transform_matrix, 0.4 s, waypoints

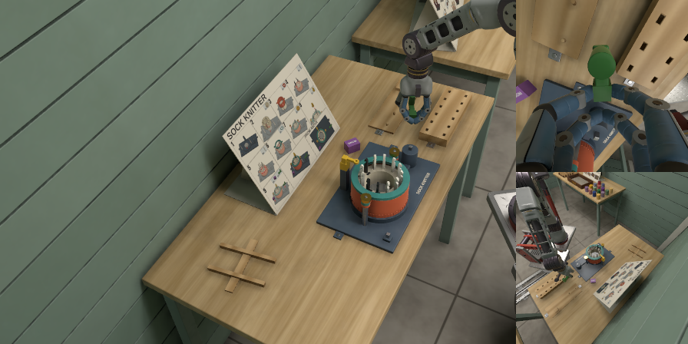R 567 -383 109, 3 12 -99, -99 17 -1, 15, tips 18 -15 146, 18 16 146, -18 5 145, -18 -4 145. Camera 1029 940 1335, 2 -69 -72, -99 8 -10
matrix: -0.166 -0.986 0.027 0.567 -0.978 0.168 0.123 -0.383 -0.125 -0.006 -0.992 0.109; gripper: 0.015; thumb: 0.018 -0.015 0.146; index: 0.018 0.016 0.146; middle: -0.018 0.005 0.145; ring: -0.018 -0.004 0.145

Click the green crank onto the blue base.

matrix: -0.563 -0.820 0.102 0.603 -0.808 0.572 0.140 -0.286 -0.173 -0.003 -0.985 0.123; gripper: 0.001; thumb: 0.018 0.017 0.126; index: 0.018 -0.031 0.113; middle: -0.018 -0.037 0.110; ring: -0.018 0.037 0.110
